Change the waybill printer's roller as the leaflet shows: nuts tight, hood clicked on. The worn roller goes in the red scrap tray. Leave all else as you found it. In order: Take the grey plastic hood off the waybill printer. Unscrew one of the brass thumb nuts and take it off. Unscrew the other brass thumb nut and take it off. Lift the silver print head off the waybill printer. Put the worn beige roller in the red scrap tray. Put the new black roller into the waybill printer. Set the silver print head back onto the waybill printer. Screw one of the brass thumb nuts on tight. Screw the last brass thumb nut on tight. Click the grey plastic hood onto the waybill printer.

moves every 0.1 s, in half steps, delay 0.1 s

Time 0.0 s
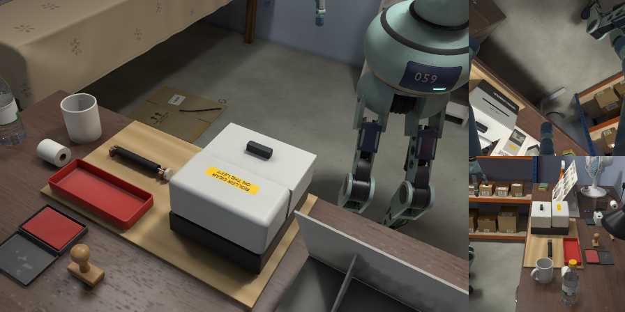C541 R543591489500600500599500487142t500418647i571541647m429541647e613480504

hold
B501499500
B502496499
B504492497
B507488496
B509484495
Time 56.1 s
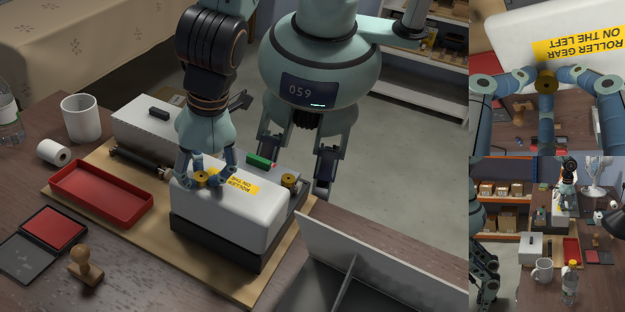C541 R492622377494600506531508405026t500479646i518511646m481510646e528506433

Rt500497500i503501500
Ri502501501m499502501
Rt500499501i502501501m499502501
hold
R500496500t500499500
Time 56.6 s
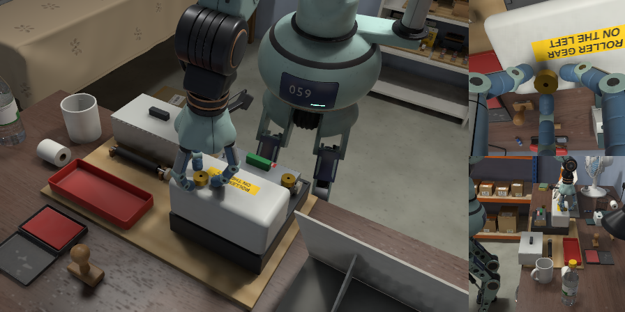C541 R492622377494600506531508405034t500475646i521512646m478513646e528506433

R500482500i501501500
R502470502500506500500
R517472506496538502500
R531480510492572503500
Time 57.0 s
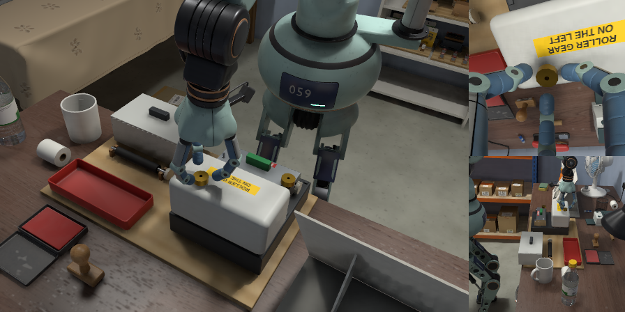C541 R492618377494600506526507404036t500474646i522513646m478513646e528504435

R542494513490594503500
R544504515490602503500
R544508517490608501500
R546508517490608501500
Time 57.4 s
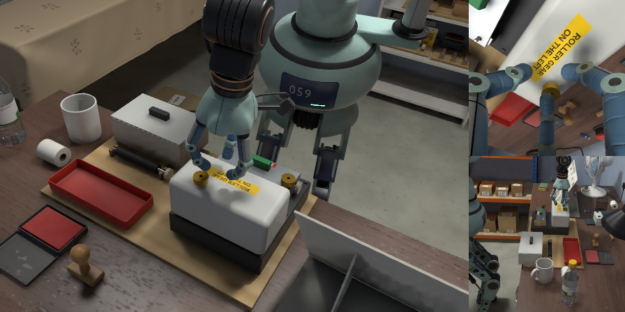C541 R501617380494600503457500410036t500474646i522513646m478513646e533499438

R546508517490608499500
R544508517490606499500
R544508517490608499500
R546508517490606497500
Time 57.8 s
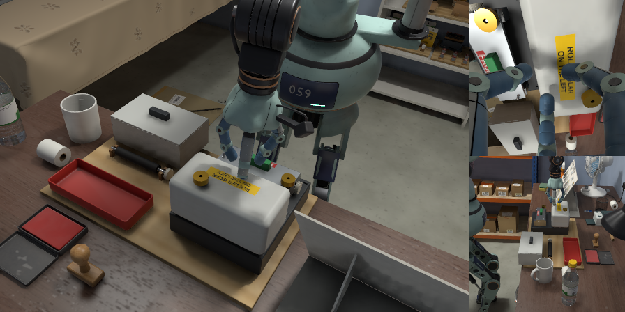C541 R511619384494600500405495470036t500474646i522513646m478513646e537495441

R546506515489606495500
R546508517489608495500
R546508517491610495500
R546508517491610493500
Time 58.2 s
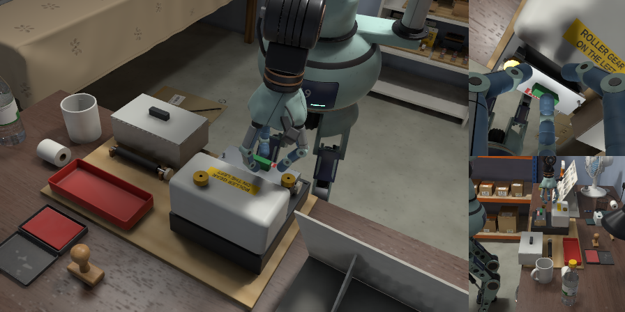C541 R521621387495600496412497548036t500474646i522513646m478513646e541492443

R544508517491604493500
R540508516491598493500
R532506512493578493500
R521504508495552494500
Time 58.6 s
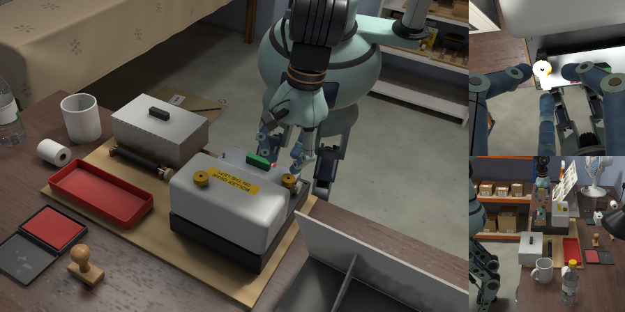C541 R531622391495600493469505595036t500474646i522513646m478513646e545490445

R512502503498526498500
R504500502500508500500
R500500500
hold
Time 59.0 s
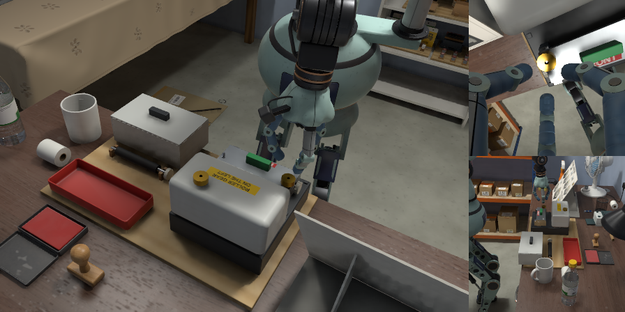C541 R533623391495600492486507599036t500474646i522513646m478513646e546489446

R498502500
R498512496500508498500
R495526494500514498500
R495536494500510500500
R497538494500506500500
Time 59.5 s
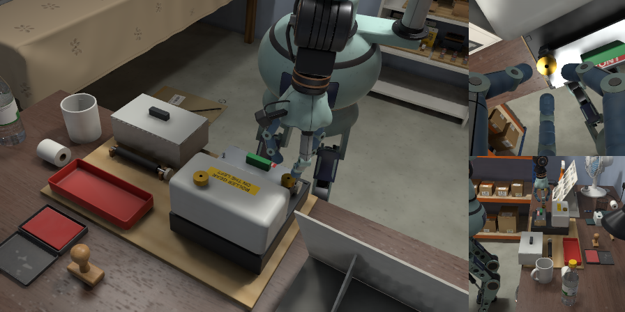C541 R532625391496600493491507599036t500474646i522513646m478513646e545491443

R498536496
R498530498
R500516498
hold
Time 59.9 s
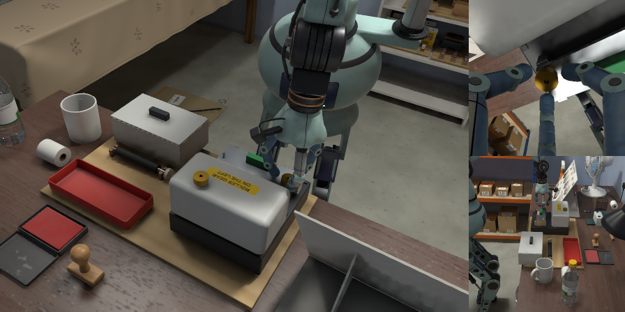C541 R532634390496600493494507600036t500474646i522513646m478513646e544496437

hold
R500502502
Rt500504500i496498500m503498500
hold
Rt500504500i496498500
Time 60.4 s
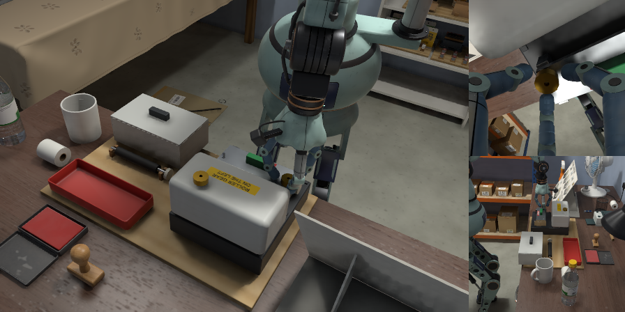C541 R532634390496600493494507600034t500475646i522513646m479512646e544496437

Rt500504500i496497500m503498500
Rt500504500i496497500
Rt500499500i496497500m503498501
Ri501500500m503498501
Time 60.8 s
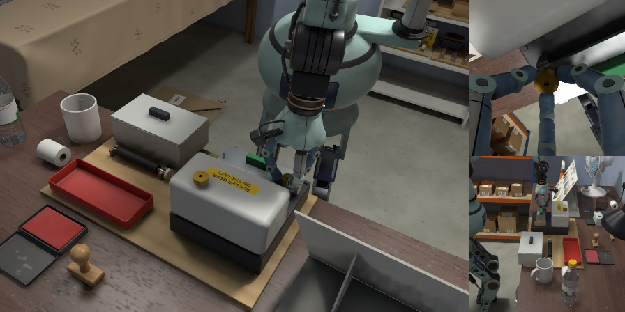C541 R532634390496600493494507600025t500479647i518510647m482510646e544496437

Rt500502500i498499499m500501500
Rt500508498i492495496m506497497
Rt500512495i485491492m512494493
R500500498500494500500t500509496i487492494m510494495
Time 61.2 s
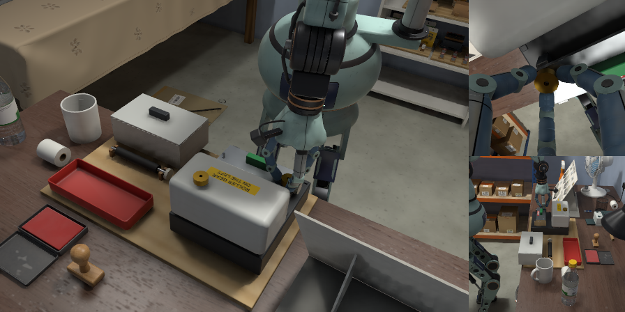C541 R532634390496600493494507600024t500480647i517510647m484509646e544496437

R500500500500470502500
R500500500501442506500
R500500500503412508500m510495495
R500500500505392509500m511496495
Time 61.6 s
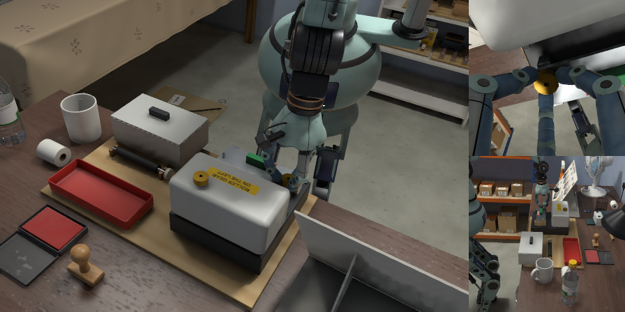C541 R532634390496600492464506593022t500481646i515511646m483508646e544496437

R500500500505384509500t500509497i489491494m512496495
R502500500505384509500t500510496i487490493m514495494
R500500500505380509500t500511495i485489491m515494493
R500500500505380509500t500511495i484488490m516493492
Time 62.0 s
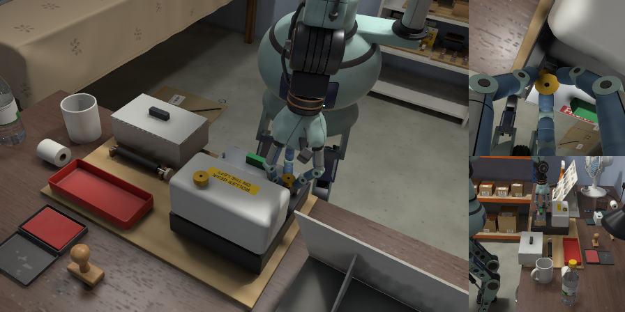C541 R532634390496600492405498532021t500482646i516511647m484509646e544496438

R500500500505384509500
R500500500505382509500
R500500500505382509500
R500500500505382509500
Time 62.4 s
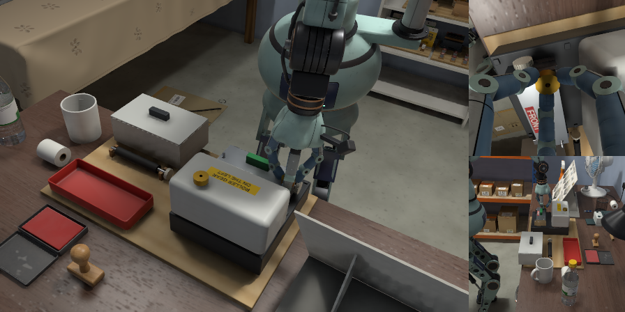C541 R532634390496600492416493446021t500482646i515511647m484509646e544496438

R500500500505384511500
R500500500505384511500
R500500500505382509500
R500500500505382509500i485487491m517493491
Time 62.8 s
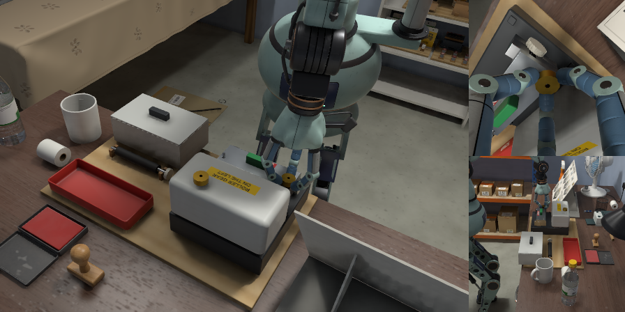C541 R532634390496600493477492403021t500482646i515511646m483509646e544496437

R500500500505382509500
R500500500505382509500
R500500500503384510500i486487491m517495492
R500500498505382509500t499508497i489488493m516496493
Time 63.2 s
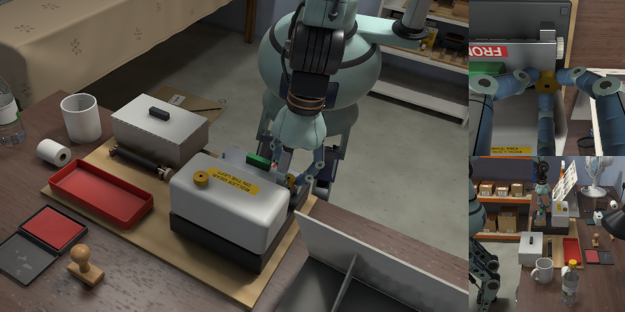C541 R532634390496600492570497428021t500482646i514511646m483509646e544496438

R500500500505382511500t499510496i487488492m518495491
R500500500505382511500t499511495i486488491m518494490
R500500500505384509500t499511495m517494491
R500500500505382509500
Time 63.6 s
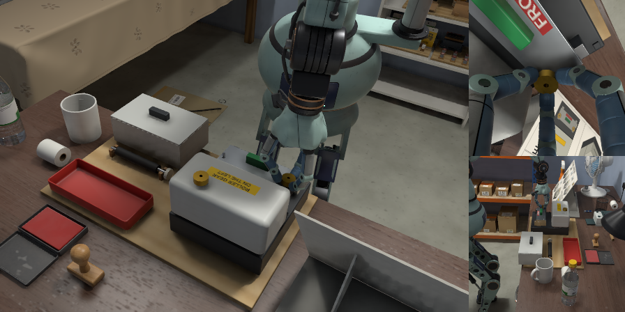C541 R532634390496600493600505508021t500481646i515510646m484509646e544496438

R500500500505380509500
R500500500505386509500
R500500500503402508500
R500500500503426506500
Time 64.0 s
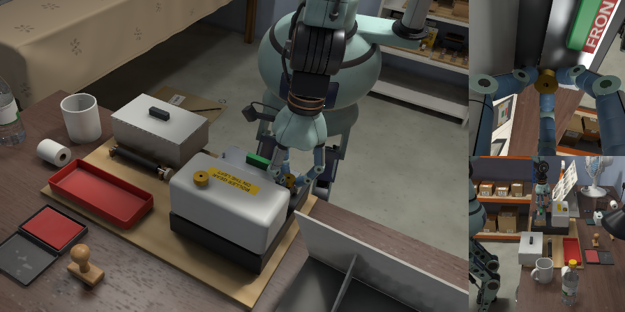C541 R532634390496600493558508581021t500481646i516510646m485509646e544496438

R500500500500458504500
R500500500500486502500t499510495i487491493m513495494
Rt499508496i489493495m510497496
Rt499509496
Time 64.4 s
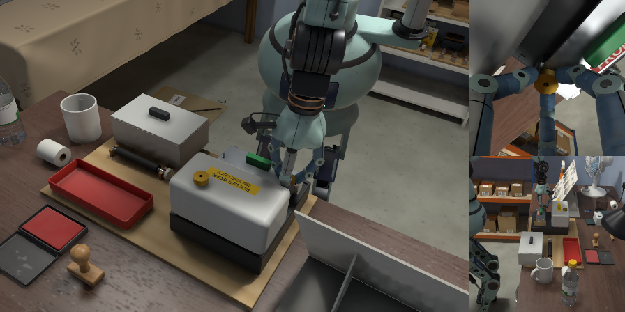C541 R532634390495600493534508594021t500481646i516509646m485509645e544496438

Rt499507497i492494496m508497497
Rt500502499i497498499m503499499
Rt500499500i501500500m499500500
Rt500497500i502501500m498501500
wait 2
R500500500500504498500
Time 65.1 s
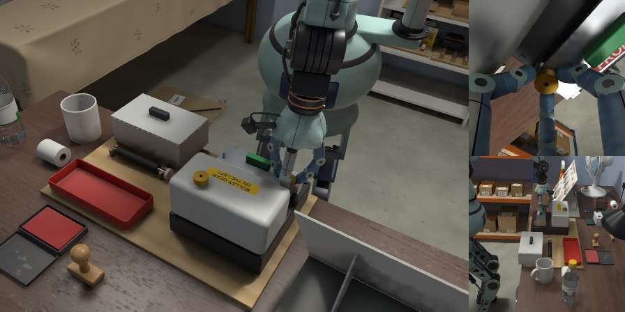C541 R532633390495600493535509593027t500477646i518511647m482510646e544496438

R500496500498530496500
R500494500498560496500
R500492500497586494500
R500492498495606491500
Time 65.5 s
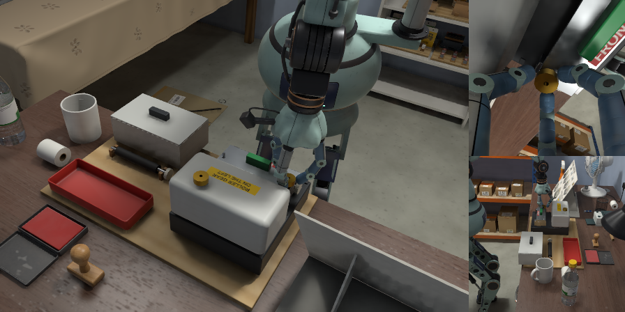C541 R532633390495600493562509578027t500477646i518511647m482511646e544495438

R500496500495614491500i501500500m499500500
R500498500495616491500m499501500
R500500500495620491500
R500500500495620491500i501501500m499501500
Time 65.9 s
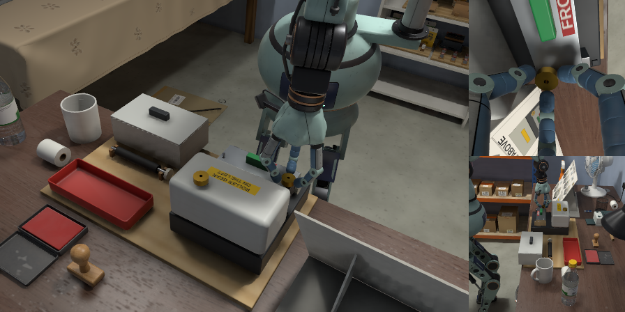C541 R532632390496600492600505503028t500477646i519511647m481511646e544495439

R500500500495616491500
R500500500495616491500
R500500500495618491500
R500500498495618491500
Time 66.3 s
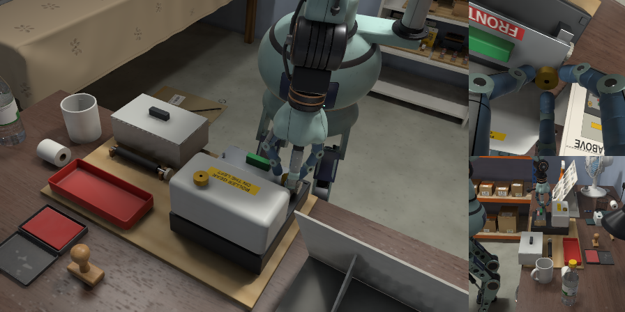C541 R532632390495600492574498433029t500477646i520512647m481512646e544495439

R500500498495616491500m499500501
R500500500495618489500m498500501
R500500500495618489500
R500500500495616491500
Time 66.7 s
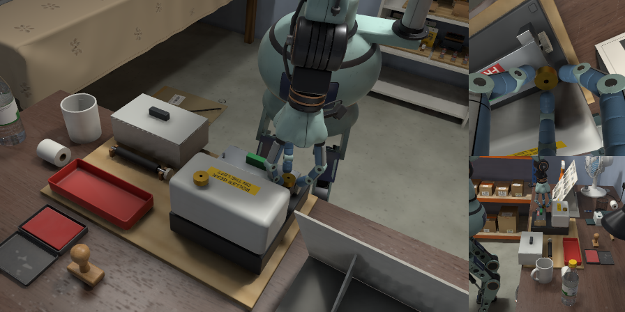C541 R532632390496600493494492400030t500477646i520512647m480512647e544495439

R500500500495618491500
R500500500495618491500
R500500500495618491500
R500502500495618491500
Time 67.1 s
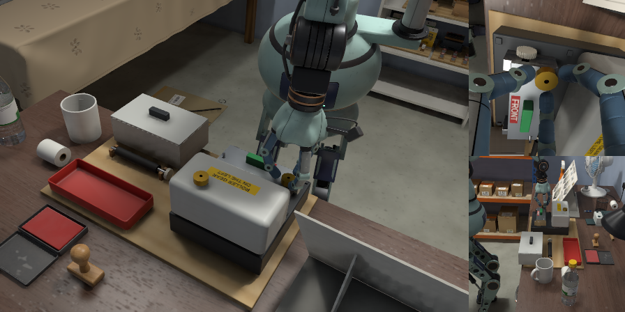C541 R532632390496600493419492441030t500477646i520512647m480511647e544495439

R500504500495618491500
R500506500495614491500
R500508500495598493500
R500508500497576494500
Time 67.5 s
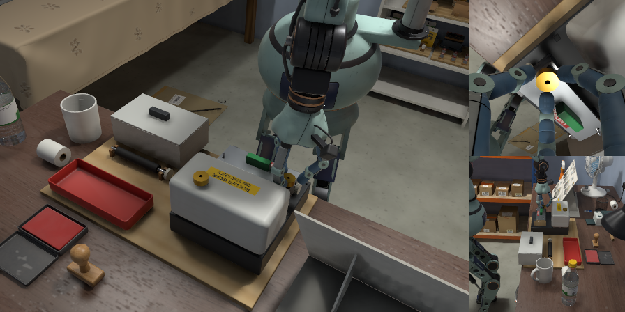C541 R532633390496600492406499534030t500477646i519511646m480511647e544496438

R500506500498542496500
hold
R500500500500502500500
hold
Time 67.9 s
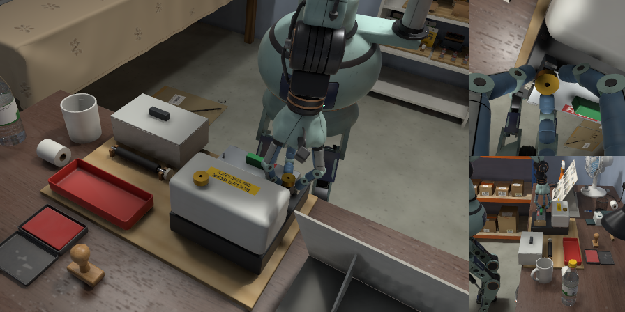C541 R532633390496600492418501557030t500477646i520512646m480512646e544496438

hold
Rt500505500i496497500m504498500
hold
Rt500505500i496497500m504497500
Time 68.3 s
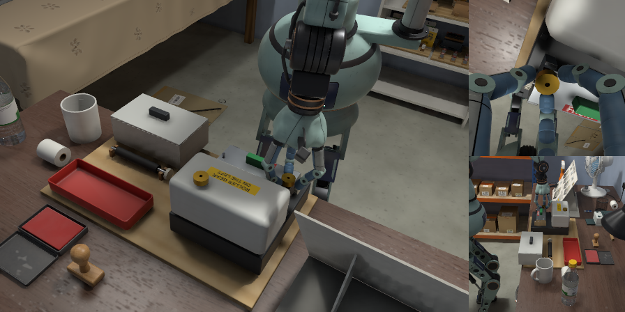C541 R532633390496600492418501558026t500480646i518511647m481511647e544496438

Rt500501500i499499500m501499500
Rt500505497i493496496m507496496
Rt500510495i487492493m513492493
R500502500500494500500t500513494i483490491m516491491
R500500500500470502500
R500500500503442506500
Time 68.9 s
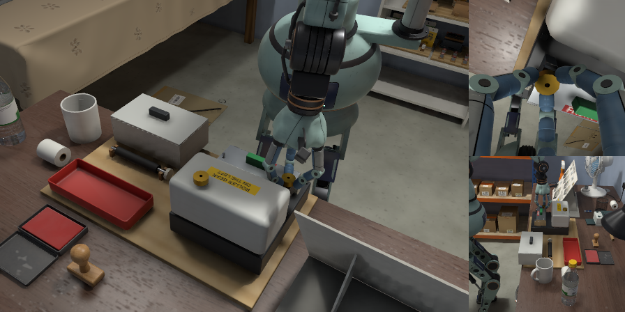C541 R532634390496600492417501556021t500482646i516510646m483509646e544496438

R500500500505412507500i485491491
R500500500505394509500
R500500500505384509500
R500500500505380509500t500510495i487490492m514493493
